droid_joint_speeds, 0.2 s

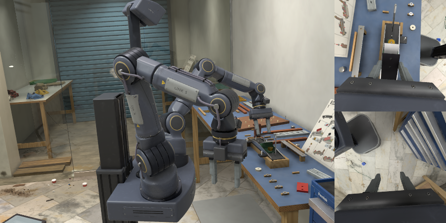R joints 49 -9 22 108 -16 71 -93, 300 -398 1088, 1 -1 -100, 94 -34 1, 55. L joints 34 33 9 75 2 68 -104, 510 387 977, 11 -41 -90, -97 -25 0, 47. Torso joints 533. Base. Camera 286 -1227 1499, -16 96 -24, 99 15 -6

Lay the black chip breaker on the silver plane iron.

[0.00, 0.00, 0.00, 0.00, 0.00, 0.00, 0.00, 0.50, -0.01, 0.02, 0.00, 0.04, 0.00, -0.06, 0.01, 0.66, 0.000, 0.000, 0.000, 0.00]
